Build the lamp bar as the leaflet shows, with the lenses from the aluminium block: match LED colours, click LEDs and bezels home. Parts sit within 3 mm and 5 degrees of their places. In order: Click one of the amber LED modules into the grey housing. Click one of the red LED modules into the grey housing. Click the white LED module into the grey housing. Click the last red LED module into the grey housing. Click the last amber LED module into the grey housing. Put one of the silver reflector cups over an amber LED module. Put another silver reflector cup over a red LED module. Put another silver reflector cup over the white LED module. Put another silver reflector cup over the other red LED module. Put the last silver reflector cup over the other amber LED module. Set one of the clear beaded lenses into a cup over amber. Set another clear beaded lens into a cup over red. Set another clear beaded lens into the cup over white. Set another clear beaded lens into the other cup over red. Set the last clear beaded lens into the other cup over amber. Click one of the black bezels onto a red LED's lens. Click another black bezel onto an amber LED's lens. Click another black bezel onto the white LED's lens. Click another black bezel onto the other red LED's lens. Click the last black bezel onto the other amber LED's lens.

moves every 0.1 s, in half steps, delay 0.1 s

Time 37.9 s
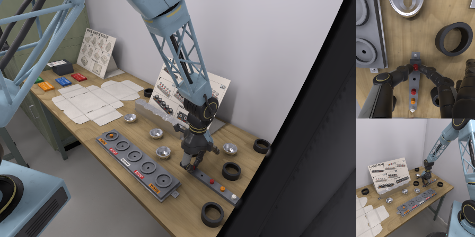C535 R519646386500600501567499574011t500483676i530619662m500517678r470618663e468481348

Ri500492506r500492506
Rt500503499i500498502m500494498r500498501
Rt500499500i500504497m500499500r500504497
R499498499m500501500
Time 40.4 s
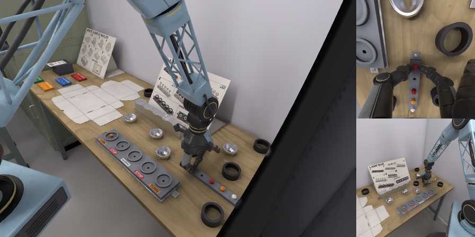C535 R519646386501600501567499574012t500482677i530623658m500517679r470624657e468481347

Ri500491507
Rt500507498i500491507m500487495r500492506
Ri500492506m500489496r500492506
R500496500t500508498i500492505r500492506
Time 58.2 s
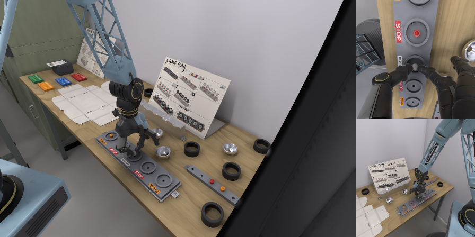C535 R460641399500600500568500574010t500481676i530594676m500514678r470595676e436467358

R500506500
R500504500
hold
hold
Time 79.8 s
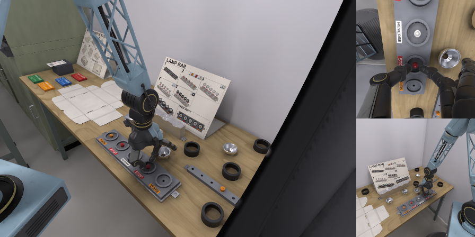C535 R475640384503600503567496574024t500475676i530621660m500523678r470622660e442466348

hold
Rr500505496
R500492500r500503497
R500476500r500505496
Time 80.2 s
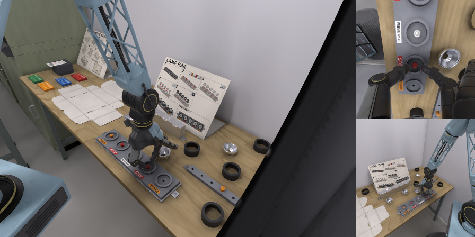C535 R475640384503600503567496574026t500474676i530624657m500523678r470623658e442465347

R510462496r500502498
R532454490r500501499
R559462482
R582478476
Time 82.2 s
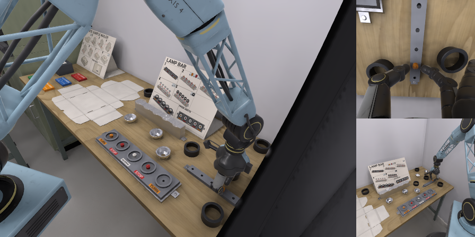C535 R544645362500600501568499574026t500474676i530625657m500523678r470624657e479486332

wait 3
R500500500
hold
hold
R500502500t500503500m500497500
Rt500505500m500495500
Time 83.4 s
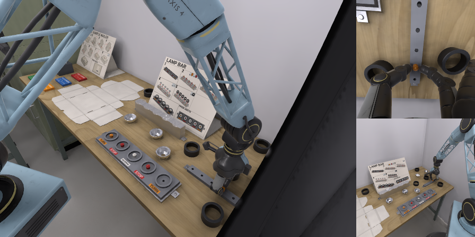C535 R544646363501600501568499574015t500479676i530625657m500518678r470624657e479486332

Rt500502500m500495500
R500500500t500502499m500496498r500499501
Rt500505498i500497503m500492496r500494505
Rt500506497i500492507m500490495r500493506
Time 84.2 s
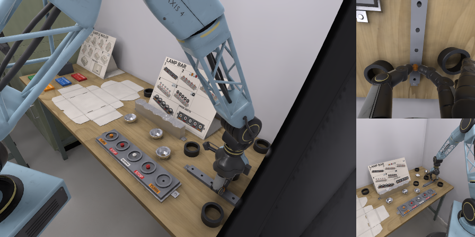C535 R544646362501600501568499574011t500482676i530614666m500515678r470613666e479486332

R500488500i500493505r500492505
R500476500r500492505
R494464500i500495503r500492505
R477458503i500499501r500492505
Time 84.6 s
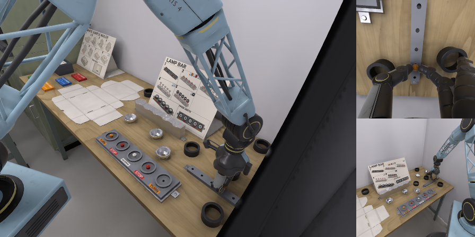C535 R544642362501600501568499574011t500482676i530607671m500516678r470604672e476484332

R448458508r500492504
R418466510i500499500
R398476513i500500499
R388486514i500500499r500497501
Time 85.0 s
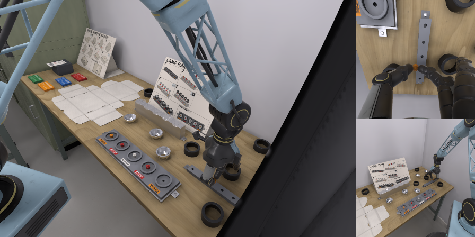C535 R527634365501600501568498573011t500482676i530605672m500516678r470596676e465475332

R383490514i500496502
R383490514i500493504
R384492513
R394502511
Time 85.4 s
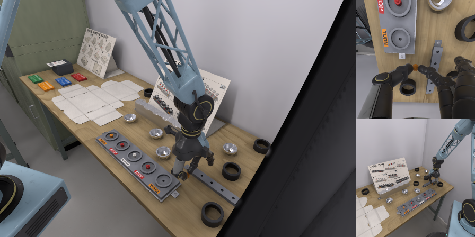C535 R506633367501600501568498573011t500482676i530600674m500516678r470594676e451467334

R405514511
R434526508
R465532505
R490528502
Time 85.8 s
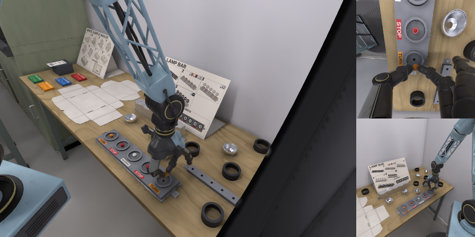C535 R492637369501600501568498573011t500482676i530598675m500516678r470594676e448466338

hold
hold
hold
R500500500
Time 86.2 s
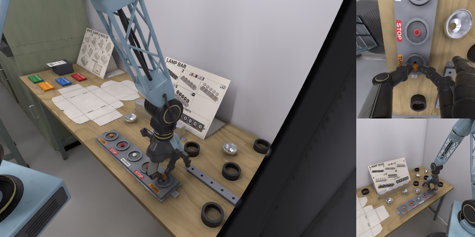C535 R492639369501600501568499573011t500482676i530598675m500516678r470594676e449467338

hold
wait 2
R497506500
R496512501
R497514500
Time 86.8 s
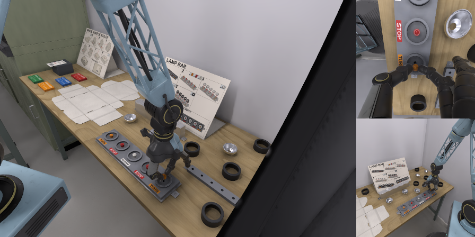C535 R491640369501600501568499573011t500482676i530598675m500516678r470594676e450467339

R500512500
R500508500
R499506501
hold
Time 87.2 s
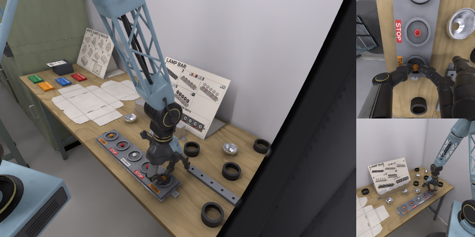C535 R491642369500600501568499574011t500482676i530598675m500516678r470594676e452468340

R500502500
hold
hold
hold
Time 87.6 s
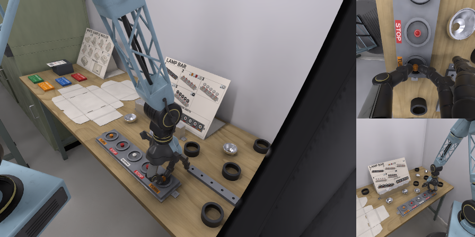C535 R491642369501600501568499574011t500482676i530598675m500516678r470594676e452468340

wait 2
Rt500512495i500501499m500483493r500504498
Rt500519491m500473487
Rt500521490i500500499m500470485r500502499
Ri500497501
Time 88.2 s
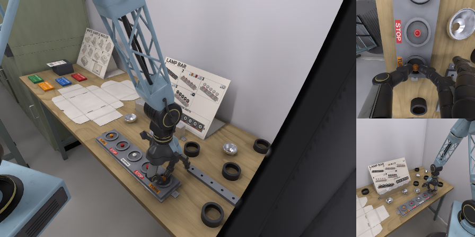C535 R491642369501600501568499574009t500483675i530599674m500515677r470597675e452468340

R499504499504500496500r500498501
R499508499508500491500i500497501
R497512497510500490500i500498501r500498501
R497516497510500490500
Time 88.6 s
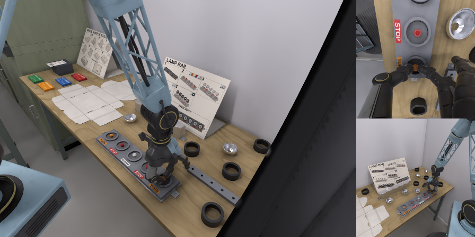C535 R491643369505600505568493573009t500483675i530595676m500515677r470596676e451468339

R499518499507500493500
R499520499506500497500
R500520500t500517493
hold
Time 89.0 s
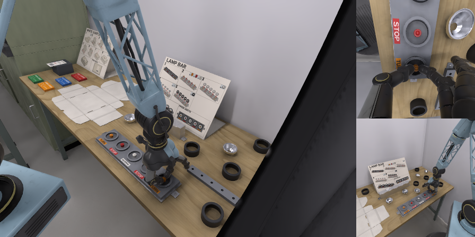C535 R491644369508599509567488573008t500486673i530595676m500517678r470595676e452468338

R500504500497500503500
R500494500493500504500
R500494500
hold
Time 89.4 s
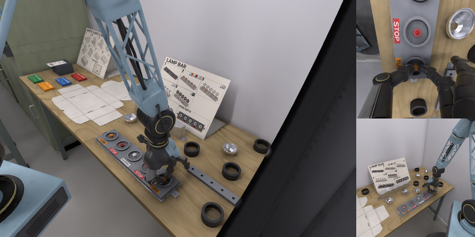C535 R491644369507600506568491573007t500485674i530595676m500515678r470595676e451468339

R499498499t500515493m500474487
Rt500512495i500502499m500479491r500502499
Rt500508497i500506497m500485494r500505498
Rt500504499i500509496m500491497r500508496
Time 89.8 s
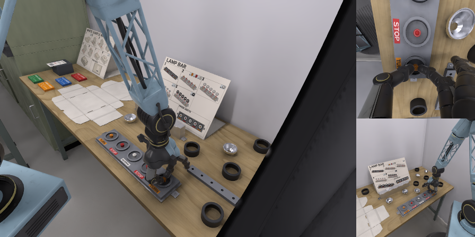C535 R491644369507600506568491573008t500485674i530596675m500516678r470597675e451468339

R499498499499498501500t500502499i500511494m500494498r500511494
R499496499497500503500t500503499i500510494r500510494
R500496500496500504500i500508495r500509495
R501494501t500504499
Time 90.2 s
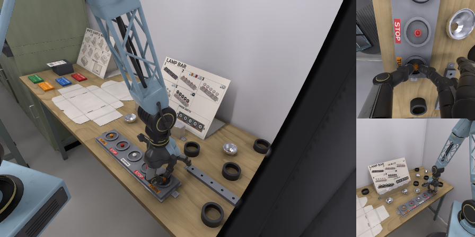C535 R491643369505600505567493573007t500485675i530609668m500515678r470610668e451468339

R501492501497500503500
R501492501497500503500
Rm500495499
R500504500t500502499i500498501m500495498r500498501
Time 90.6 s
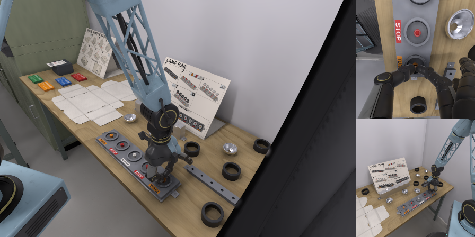C535 R491642369503600503568495574000t500487674i530611668m500510676r470611667e450467339

R499510499t500497502i500514489m500503502r500513489
R499510499t500501502m500504502
R500498500m500504502
Rt500499500i500505496m500500501r500505496
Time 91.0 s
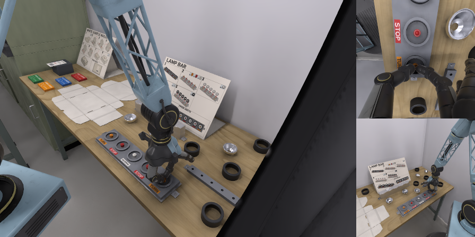C535 R491642369503600503568495574002t500487676i530623658m500512677r470623658e451468339

Rt500502498i500498502m500494498r500499501
Rt500504498i500494505m500491497r500497503
Rt500505498i500493506m500491497r500493506
R499502499t500503499i500492506m500495498r500493506
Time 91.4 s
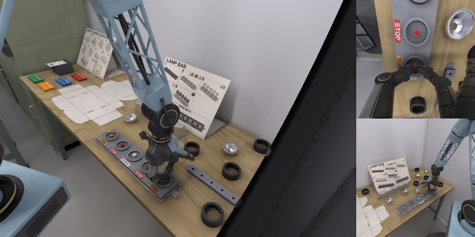C535 R491642370503600503568495574000t500489674i530619661m500509677r470621660e450467339

R499508499i500492506r500492506
R497512500t500497501i500507494m500502501r500506495
R496516499t500501500i500508494m500497499r500506495
R499514499t500502500i500503498m500495499r500502499
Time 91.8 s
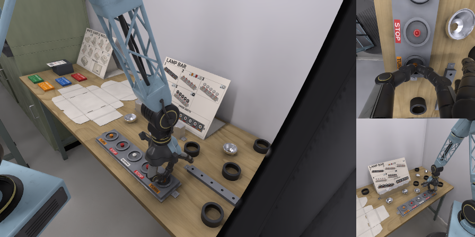C535 R491642370503600503567495574000t500489674i530621660m500509677r470621660e451468340

R499514499i500494505r500494505
Rt500502500m500493498r500492506
Rt500503499i500492506m500492497r500492506
Rt500504499i500492505m500490497r500492505
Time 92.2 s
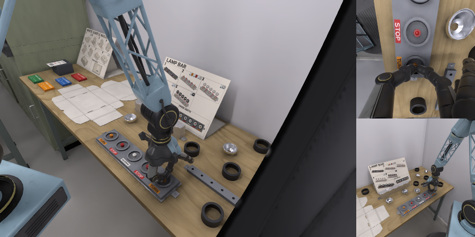C535 R491642369503600503567495574000t500490674i530615665m500510677r470614665e451468340

Ri500493505r500492505
R499506499t500501499i500498501m500493497r500497502
R499496499t500494501i500507495m500503500r500507495
R499490499t500487502i500514490m500512501r500515489
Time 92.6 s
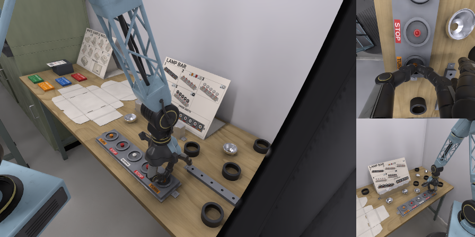C535 R491642369503600503568495574000t500489674i530610668m500510677r470610668e451468339

R499488499t500485502i500514489m500514501r500514489
R500490500t500489501r500510492
Rm500506501
hold
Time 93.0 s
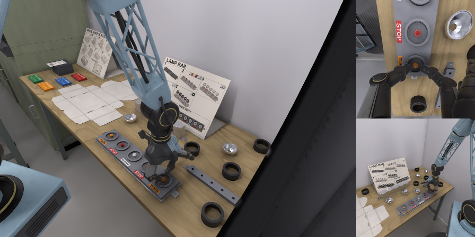C535 R491640369503600503568495574024t500475676i530624658m500523678r470624657e449467338

hold
R500490500
R500482500
R500478500
R500482500
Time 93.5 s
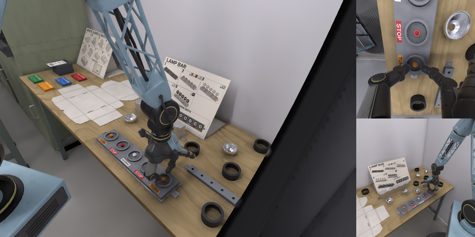C535 R491638369503600503567495574026t500474676i530624657m500524678r470625657e447465337

R500488500
hold
hold
hold
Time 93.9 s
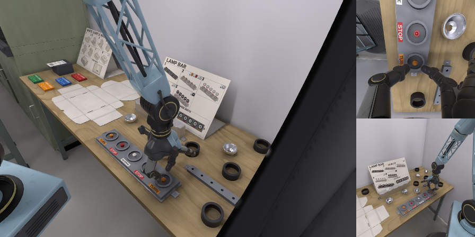C535 R491636369503600503567495574026t500474676i530624657m500524678r470625657e445464336

Rt500499500
Rt500490504i500496504m500509503r500495504
Rt500471508i500485512m500530506r500485512
Rt500447504i500474517m500552503r500474517
Rt500443497i500475515m500552498r500471517
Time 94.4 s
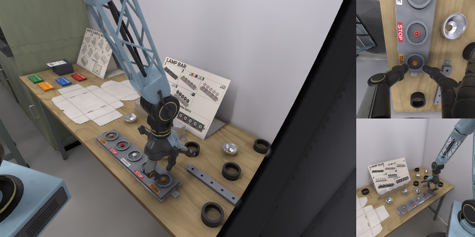C535 R491636369503600503568495574075t500451683i530612667m500550684r470612667e445464336

Rt500456494i500479511m500536495
Rt500476494m500522495
Rt500489496
Rr500498501
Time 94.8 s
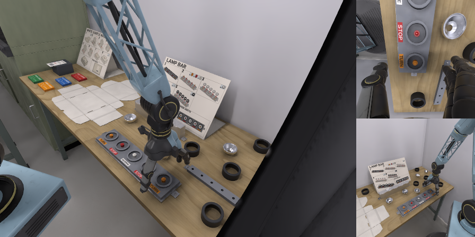C535 R491636369503600503568495574152t500410678i530592678m500588679r470592677e445464336

R500498500t500499498i500497500m500499499r500497500
R500482500t500504499i500494500m500494500r500493501
R504464501t500507500i500491500m500492500r500491501
R521452504t500510500i500490500m500491500r500490500
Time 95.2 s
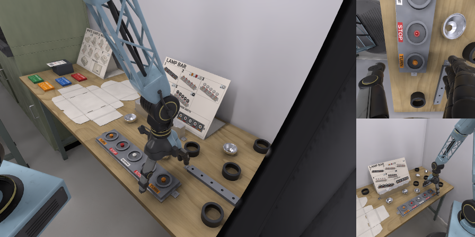C535 R491634369503600503568495574152t500411676i530586678m500586679r470586678e442463335

R545452508t500510500i500490500m500490500r500490500
R577468516t500509499i500490499m500490499r500490499
R598488520t500507499i500490499m500490499r500490499
R612504522t500506499i500489499m500490499r500489499
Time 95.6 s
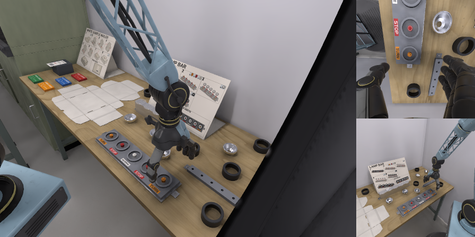C535 R502625371503600503568495574128t500422676i530573678m500574679r470573678e445463333

R616510524t500506500i500489500m500490500r500489500
R616510524t500507500i500489500m500489500r500489500
R616510524t500508500i500489500m500489500r500489500
R616510524499500499500t500509500i500494500m500495500r500494500
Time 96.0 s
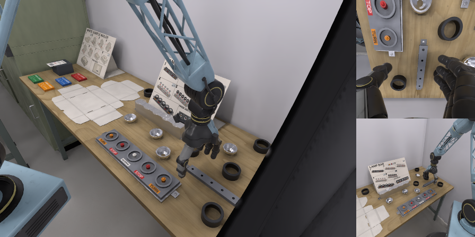C535 R525627376502600503568496574109t500429676i530560678m500561678r470560678e460472337

R615512522t500510500i500495500m500495500r500495500
R615512522t500510500m500496500e571556510
R615512522t500499500m500499500r500499500
R616510521501500499500t500501500i500497500m500497500r500497500
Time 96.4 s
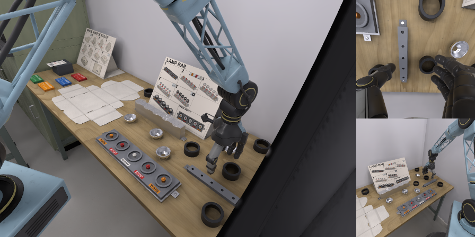C535 R552630381502600502567497574093t500439676i530554678m500555678r470554678e474484339

R616510524i500499500m500499500r500499500
R616510524t500505499
R615512522t500503500m500499500
R612514522t500506500i500498500m500497500r500498500
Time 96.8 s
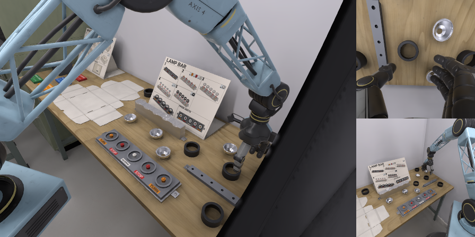C535 R572631385501600502567497574091t500440676i530553678m500554678r470553678e488498342

R608516521499500499500t500503500i500500501m500499500r500500501
R596524518t500503500i500499500m500499500r500499500
R579532516i500501500m500501500r500501500
R550536509
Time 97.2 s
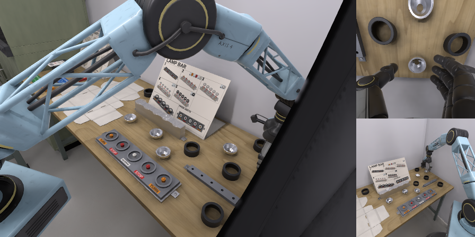C535 R593635389501600501567499574086t500443676i530553678m500553678r470553678e499517347

R523532505t500501500
R503520503
hold
hold
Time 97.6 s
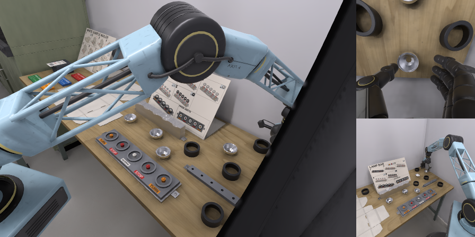C535 R598641390501600501567498574086t500444676i530553678m500553678r470553678e502521348

hold
hold
hold
hold
R490498493
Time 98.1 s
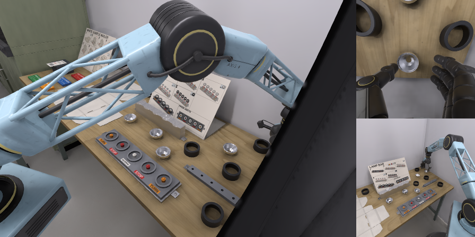C535 R598641390502600502567498574086t500444676i530553678m500553678r470553678e501521348

R480496486
R477498483
R481500485
hold
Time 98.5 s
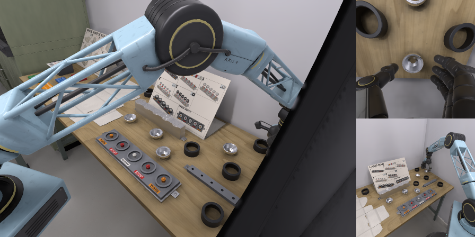C535 R594641387502600502567497574086t500444676i530553678m500553678r470553678e499516346

R497500497
hold
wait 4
R500514500t500504500i500496500m500496500r500496500
R500528500t500505500i500495500m500495500r500495500
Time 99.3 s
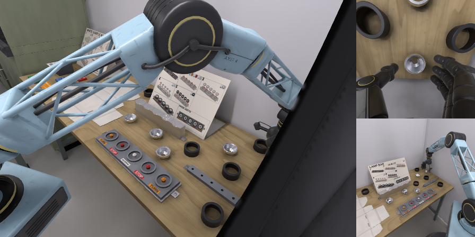C535 R594641387502600502567498574086t500444676i530553678m500553678r470553678e500517346

R499534499t500505500i500495500m500495500r500495500
R499528499t500505500i500495500m500495500r500495500
R499516499t500505500i500495500m500495500r500495500
Rt500505500i500495500m500495500r500495500
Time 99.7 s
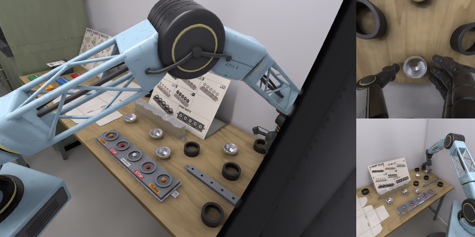C535 R594647386502600502567498574075t500449676i530547678m500547678r470548678e501520346

Rt500505500i500495500m500495500r500495500
Rt500505500i500495500m500495500r500495500
Rt500505500i500495500m500495500r500495500
Rt500505500i500495500m500495500r500495500
